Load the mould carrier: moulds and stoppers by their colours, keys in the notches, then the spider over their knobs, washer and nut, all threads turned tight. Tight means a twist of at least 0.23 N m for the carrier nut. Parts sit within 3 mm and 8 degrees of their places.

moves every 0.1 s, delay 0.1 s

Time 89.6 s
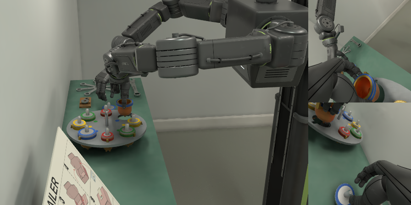C523 R460647605500600500432500427024t513521604i520557605m506558605r492534555l482533550e525571667 L478632559500600500505500400049t512492605i520430606m505430605r492465547l482465543e516569475

R502499498 L502498498
hold
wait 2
R502505500 L501501498
R503512500t500503500i500498500m499497500 L500504498499499500500t502486498i499508499r499499500
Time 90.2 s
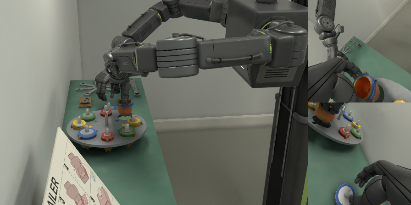C523 R460647605500600500432500427024t513521604i520557605m506558605r492534555l482533550e525571667 L479632558500600500505500400049t512492605i520430606m505430605r492465547l482465543e516569474

R504517500i500499500m499498500 L500510498t502487499i499507499m500506499
R503517500t500508498i500497499m500497499r500500498l500500498 L501515499t501488499m500505499e499507503
R502515500t500504500i500496500m500496500r500500501l501500500 L502519499i500506500e498510505
R501511499t500503500m500496500r500500501l500500501 L502520499t500488499e498511505
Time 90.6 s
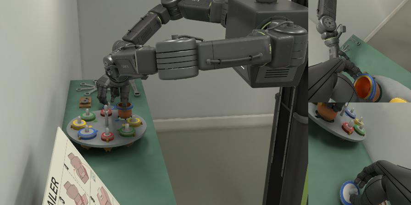C523 R460652605500600500432500427019t513525604i520556605m505556605r492534555l482533549e524573666 L478636558500600499506499400050t513492605i519430605m505430605r491464547l482465543e516570475

R501506499t500501501i500497501m500496501l500500501 L501517499t500489499e500511502
Rt500503500i500496500m500496500 L501514499t500492500i499505500m500504500e500510502
Ri500495500m500495500 L501507499t500497500i500502500m500501500e499506503
Rt500504500i500495500m500495500 Lt500501500i500499500m500499500
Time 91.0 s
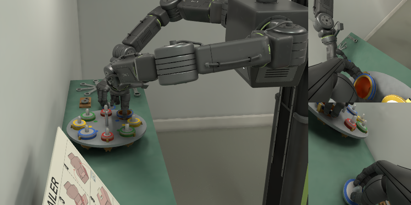C523 R460655605500600500432500427011t513528604i520552605m505551605r492534555l482533550e524574665 L478642558500600499506499400050t513492605i520430606m505429605r491464547l482465543e515574476

Rt500504500i500495500m500500499 Lt500501500i500499500m500499500
Rt500499500i500494500m500501500 Lt500502500i500498500m500498500
Rt500503499i500498499m500497499 Lt501502500i500498500m500497500
Rt501508497i499497498m500494498r500500498l500500498 Li500497500m500497500
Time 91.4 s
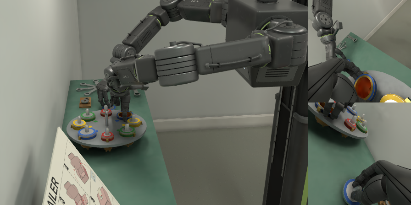C523 R460655605500600500432500427007t513529605i520547606m505549605r492534555l482533550e524574665 L478643558500600500506500400053t512494605i520428606m505428605r491464547l482465543e515574476

Rt501511497l501500498 Lt500502500m500497500
R501499500i499496498r500500497 Lt500503500i500496500m500495500
R501496500m499495498l501501498 L501494500r500500503l500500502
R501490498r500500498 L501487499m500496501l501502504
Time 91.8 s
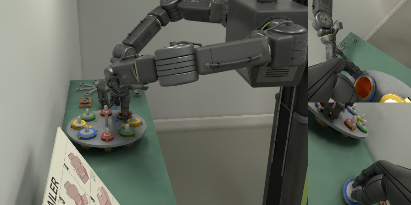C523 R460655605500600500432500427004t513530604i520546605m506548605r492534553l482533548e524574665 L478643558500600500506500400059t513496605i520425606m505425605r491464547l482465543e515574476

R504480493r500500498l500500498 L501474498i500500499m500499501r500502506l500501503
R507471485 L502465496t500501500m500501500l500501504
R513465472r500500498l500500498 L502463487501498500500r500500503l500501503e505479488
R517464459e493485494 L502468476500497500500r500500502
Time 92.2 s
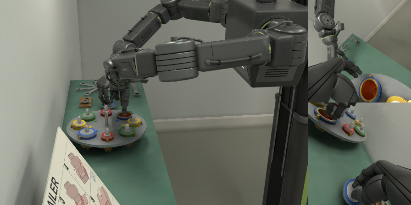C523 R461651604500600500432500427004t513531604i520546605m505548605r492534551l482533546e525572666 L478637558500600499506499400063t513498605i520423605m505422606r491465552l482466547e516570474

R521468449r500500498l500501498e486486487 L502479461500495500500
R523474442e481490482 L503489449500493500500i500500501l501500501
R525483439e476496475 L503497441500492499500r500500501
R526490438m500494498r500501499l500501499e473500470 L503499438500492499500
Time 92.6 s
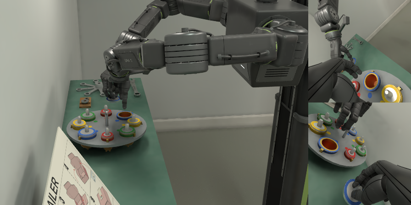C523 R468638587500600500432500427004t513531604i520546605m505548605r492534549l482534544e521567663 L479627546500600500512500401063t513498605i520423605m505423605r491466555l482467549e521564464

R525496441 L503500437500491500500
R522499446 L504499437500491500500
R518500459 L504500437500491500500
R512500472t500509497i499497499r499501499 L503499437499492500500e535503470
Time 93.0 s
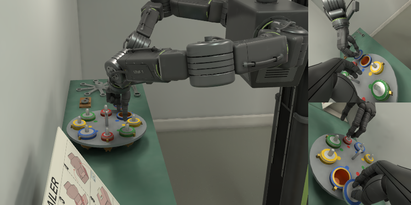C523 R476636565500600500432500427004t513531604i520546605m505548606r492535548l482535543e511568651 L479627523500600500522500403063t513498605i520423606m505423605r491466555l482467550e533565449

R507500486 L503499437499492500500e534503474
L503500438499491499500e532503478
L503503438499491499500e531504481
L503507439500491500500e528506484
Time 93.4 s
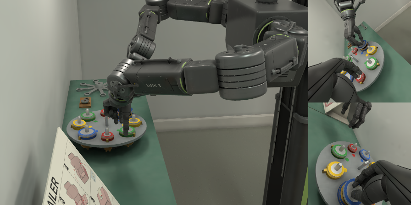C523 R479636558500600500432500427004t513531604i520546605m505548606r491536547l482535543e508569646 L480627500500600500533500405063t513498605i520423606m505423605r491466555l482467550e546566438

L503515443500492500500
L503522449499493500500
L503523462499495500500
L502518475499496500500
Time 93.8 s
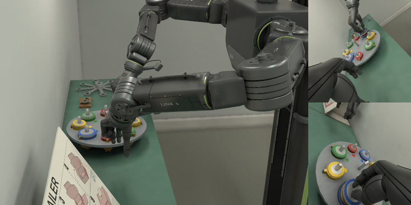C523 R479636558500600500432500427004t513531604i520546605m505548606r491536547l482535543e508569646 L481632479500600501542500409063t513498605i520423606m505423605r491466555l482467550e556569433

L501510488
hold
hold
hold
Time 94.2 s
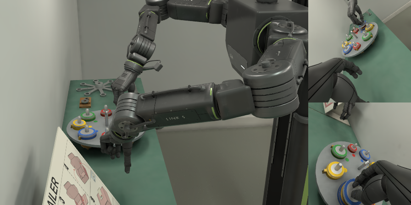C523 R479636558500600500432500427004t513531604i520546605m505548606r491536547l482535543e508569646 L481637472500600500545500411063t513498605i520423606m505423605r491466555l482467550e558571432

Rt499509497m500494497
hold
R501500502
L500499502
hold
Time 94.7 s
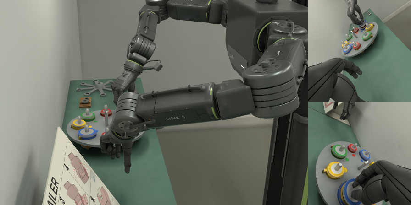C523 R479636558500600500432500427004t513531604i520546605m505547605r491536547l482535543e508569646 L481637472500600500545500411063t513498605i520423606m505423605r491466555l482467550e558571432

hold
L501499501
R501499501
hold
R500500501
R500503500
R500505500
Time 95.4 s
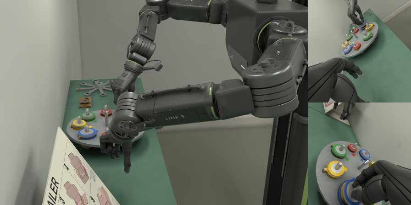C523 R479637558500600500432500427004t513531604i520546605m505547605r491536547l482535543e508570647 L481637473500600500545500411063t513498605i520423606m505423605r491466555l482467550e558571432

R501507500
R501508500 L501499501
R501509501
R501508501t499504499i500499500m500497499
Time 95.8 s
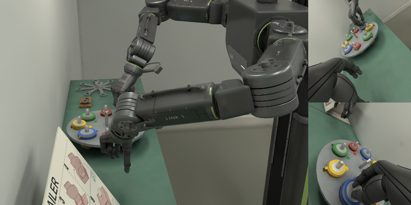C523 R479639558500600500432500427004t513531604i520546605m505547605r491536547l482535543e508571646 L481637473500600500545500411063t513498605i520423606m505423605r491466555l482467550e558571432

Rt500501500i500501500m500500501
R500504501t500499500m500501500
R500502501t500498500i500502500m500502500
R501497501t500499500i500501500m500501500
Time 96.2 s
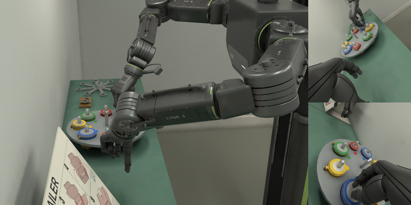C523 R479640558500600500432500427004t513530604i520547605m505548605r491536547l482535543e508572646 L481637473500600500545500411063t513498605i520423606m505423605r491466555l482467550e557571432

R501491501t500499500i500501500m500501500e500493501
R501483502t499493500i500507500m500508500r500500501l500500501e501487501
R501476503t499492500i500507500r500500503l501498502
R499477508500501500500t500495500i500505500m500505500r500499503l501498503
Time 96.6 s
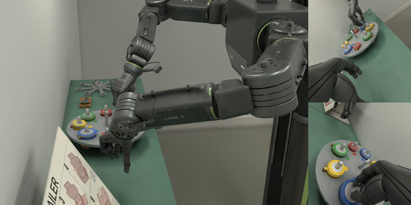C523 R478637558500600500432500427011t513527604i520550605m505551605r491536547l482535543e508570646 L481637473500600500545500411063t513498605i520423606m505423605r491466555l482467550e557571432

R495484518500503500500t500493500i500507500m501506500r501497503l500499502
R490492531500505500500t500490500i500511500m501510500r500498503l500499504
R486497545500507500500t500490500i500512500m500511500r500499503
R483499555500508500500m500507500
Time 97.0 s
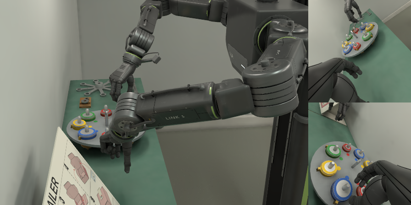C523 R477631564500600500430500429030t513518604i520560605m505561605r492533552l482533546e511566651 L481637472500600500545500411063t513498605i520423606m505423605r491466555l482467550e557571432

R481500560500508500500i500503500r500500502l501500502e529498533
R480500562500509500500e531498532
R481500561500509500500l500500501e530499528
R481499561500509500500r500501501e529501525
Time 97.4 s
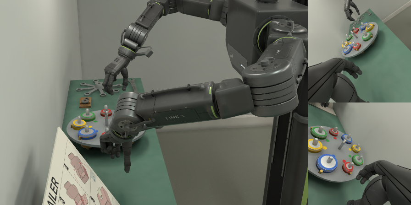C523 R470631584500600499423500436043t513512604i520567605m505567605r492533554l482532550e521565663 L481637473500600500545500411063t513498605i520423606m505423605r491466555l482467550e557571432

R481499561501509500500e526501520
R480500561501509500500e523503517
R480500561501509500500e520503513
R480499561500509501500
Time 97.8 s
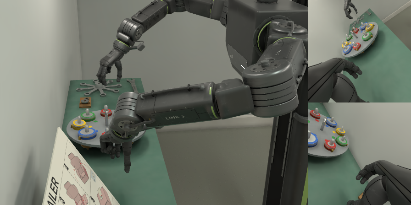C523 R463631606500600499416500445044t513511604i520567605m505567605r492534555l482532550e532566672 L481637473500600500545500411063t513498605i520423606m505423605r491466555l482467550e557571432

R480500562500509501500
R480500561500509501500
R481503561501509500500
R481510559501509500500
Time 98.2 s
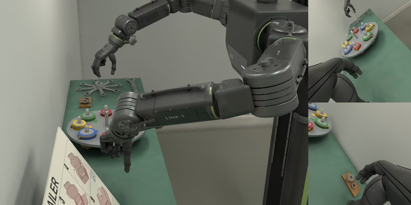C523 R455631628500600499411499455044t513511604i520567605m505567605r492534555l482532550e538568676 L481637473500600500545500411063t513498605i520423606m505423605r491466555l482467550e557571432

R482519557501509500500
R483527554501509500500
R484533550501508500500e485509492
R487532541501506501500
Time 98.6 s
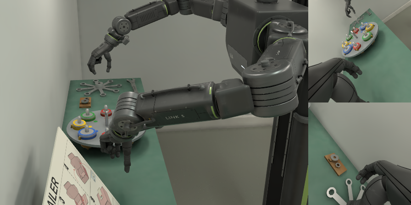C523 R448637649500600499406500465044t513511604i520567605m505567605r492534555l482532550e538570676 L481637473500600500545500411063t513498605i520423606m505423605r491466555l482467550e557571432

R490525530501505501500
R495516517
R498507508
hold
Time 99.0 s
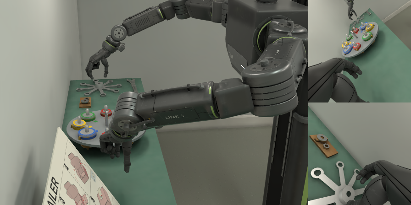C523 R444646661500600500404500471044t513511604i520567605m505567605r492534555l482532550e534573673 L481637473500600500545500411063t513498605i520423606m505423605r491466555l482467550e557571432

hold
hold
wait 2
R501499498
hold
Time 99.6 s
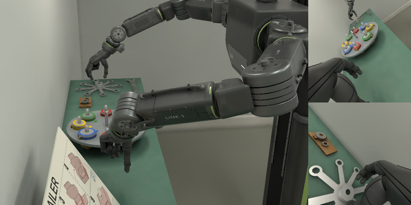C523 R444647662500600500404500471044t513511604i520567605m505567605r492534555l482532550e534574673 L481637473500600500545500411063t513498605i520423606m505423605r491466555l482467550e557571432

hold
hold
R503506498
R505513497
R505518497
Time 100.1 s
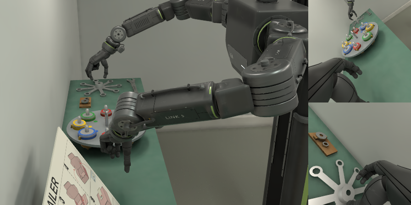C523 R444648661500600500404500471044t513511604i520567605m505567605r492534555l482532550e534574673 L481637473500600500545500411063t513498605i520423606m505423605r491466555l482467550e557571432

R503518498t500503500i500497500m500497500
R501515499t500505500i500495500m500495500
R501511500t500505500i500495500m500495500
R501506500t500504500i500495500m500495500
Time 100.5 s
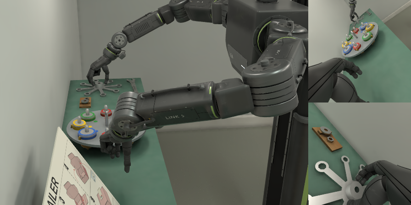C523 R445654661500600500404500471041t513512604i520566605m505566605r492534555l482532550e533576672 L481637473500600500545500411063t513498605i520423606m505423605r491466555l482467550e557571432

R501502500t500504500i500495500m500495500
Rt500504500i500495500m500495500
Rt500504500i499500500m500499500
Rt500503499i500499499m500498499
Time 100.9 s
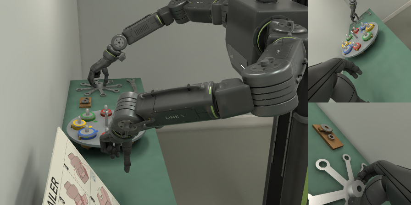C523 R445656661500600500404500471030t513518605i520560605m505560606r492534555l482532550e532577672 L481637473500600500545500411063t513498605i520423606m505423605r491466555l482467550e557571432

Rt500509498i499496499m500495498r500500498l500501499
Rt501513497i499492499m500492498l501500498
Rt501514497i499492499m500492498r500500497l501500498
Rt501514497m500492498l501501498
Ri499492498r500500498l501500498
R501497500r500500498l500500498
R502494499r500500498l500500498
R502488498
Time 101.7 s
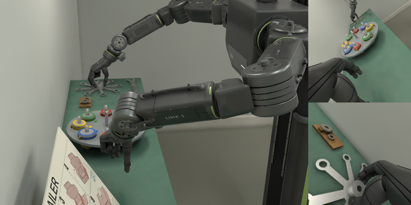C523 R445656661500600500404500471027t513519604i520559605m505559605r492534551l483533547e532577672 L481637473500600500545500411063t513498605i520423606m505423605r491466555l482467550e557571432

R502481494500499500500r500500498l500500498
R503475487500498500500
R505472479500497500500e504485504
R506471468500495500500r500501499l500501499
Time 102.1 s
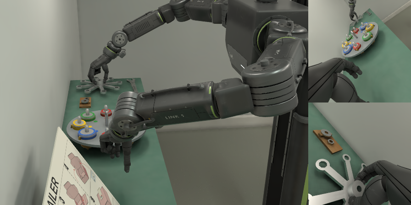C523 R445651659500600500405500470027t513519604i520558605m505559605r492534549l482533544e534575673 L481637473500600500545500411063t513498605i520423606m505423605r491466555l482467550e557571432

R508471460500494500500
R509472456500494500500
R509473455499493500500
R509474454499493500500i499493498r500501499l500501499
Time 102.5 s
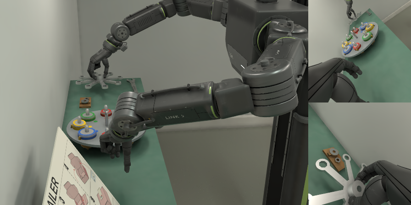C523 R447641646500600500407500464027t513519604i520558605m505559605r492535548l482534543e536570674 L481637473500600500545500411063t513498605i520423606m505423605r491466555l482467550e557571432

R509474454499493500500
R509474453500493500500e491490494
R509474454500493500500e490488493
R509475453500493500500e486488490
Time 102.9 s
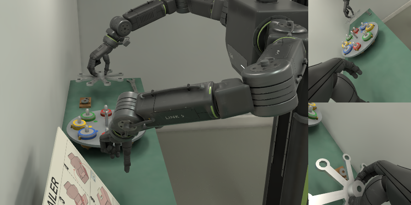C523 R450632630500600500410500456027t513519604i520558605m505559605r492535547l482535543e535567673 L481637473500600500545500411063t513498605i520423606m505423605r491466555l482467550e557571432

R510476453500493500500e485489489
R510480452500493500500e484490488
R510485451499493500500e481492485
R510490450499493500500e479491482
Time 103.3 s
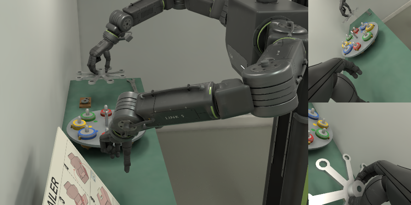C523 R453624613500600501414500449027t513519604i520558605m505559605r492535547l482535543e530563670 L481637473500600500545500411063t513498605i520423606m505423605r491466555l482467550e558571432

R510494449499492500500
R510497449500492500500
R510499449500492500500
R510499449500493500500
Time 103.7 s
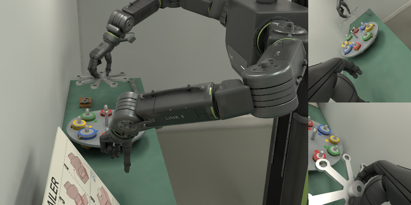C523 R456622594500600500419500441027t513519604i520558605m505559605r492535547l482535543e523560664 L481637473500600500545500411063t513498605i520423606m505423605r491466555l482467550e558572432

R511499449499493500500
R511498449499492500500e476495469
R511498449499492500500
R510498450500492500500
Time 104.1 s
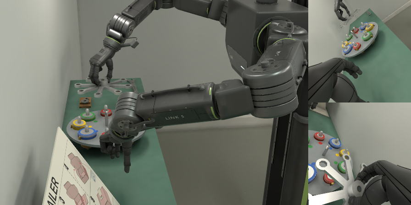C523 R459622576500600500425500434027t513519604i520558605m505559605r492535547l482535543e514559654 L481637473500600500545500411063t513498605i520423606m505423605r491466555l482467550e558572432

R510499450500493500500
R510499450499493500500
R510498451499493501500e483499464
R509499457499493500500e486498466
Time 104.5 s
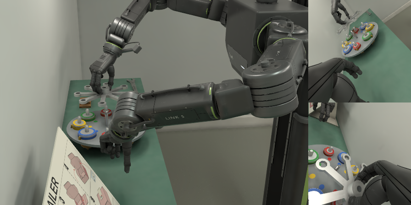C523 R462622557500600500432500427027t513519604i520558605m505559605r492535547l482535543e506558642 L481637473500600500545500411063t513498605i520423606m505423605r491466555l482467550e558571432

R508500464500494500500
R506502474500496500500
R504504484
R502503492499499501500
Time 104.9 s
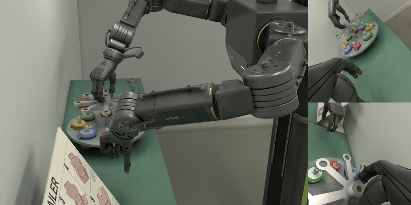C523 R465623543501600500437501422027t513519604i520558605m505559605r492535547l482535543e502558631 L481637472500600500545500411063t513498605i520423606m505423605r491466555l482467550e558571432

R502501498
hold
hold
hold
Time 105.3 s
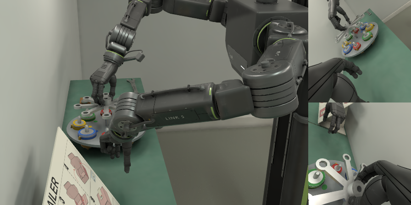C523 R465624541500600500438500422027t513519604i520558605m505559605r492535547l482535543e501559629 L481637473500600500545500411063t513498605i520423606m505423605r491466555l482467550e558571432

hold
hold
R501498502
R501499503
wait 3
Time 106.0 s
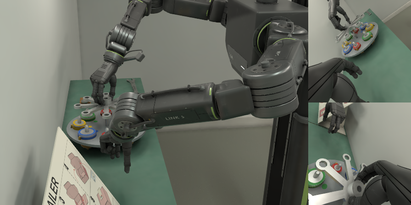C523 R465624541500600500438500422027t513519604i520558605m505559605r492535547l482535543e502559629 L481637473500600500545500411063t513498605i520423606m505423605r491466555l482467550e558571432

R501501500500499500500
R501505500
R501511500
R501517500
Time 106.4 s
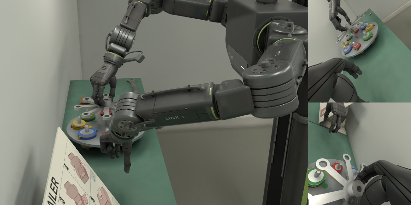C523 R465625541500600500439500421027t513519604i520558605m505559605r492535547l482535543e501560629 L481637473500600500545500411063t513498605i520423606m505423605r491466555l482467550e558571432

R501522501
R501524501
R501521501
R501517501e498509495
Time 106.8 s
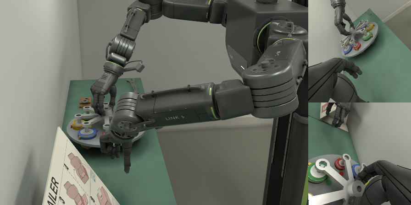C523 R465633541500600500439500421027t513519604i520558605m505558605r492535547l482535543e501564628 L481637473500600500545500411063t513498605i520423606m505423605r491466555l482467550e558571432

R501510501e499504497
hold
hold
hold
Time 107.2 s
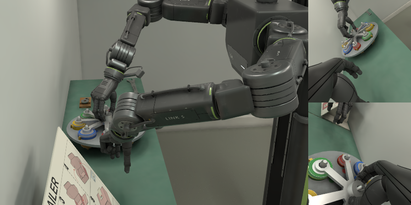C523 R465637541500600500439500421027t513519604i520558605m505559605r492535547l482535543e500566627 L481637473500600500545500411063t513498605i520423606m505423605r491466555l482467550e558571432

R501500501t501511497i500495499m500494498
R501500501500499500500t500504500i500498500m500498500
Rt500499500i500501500m500501500
R501500501500500500500t500499500i500501500m500502500
Rt500499500i500502500m500502500
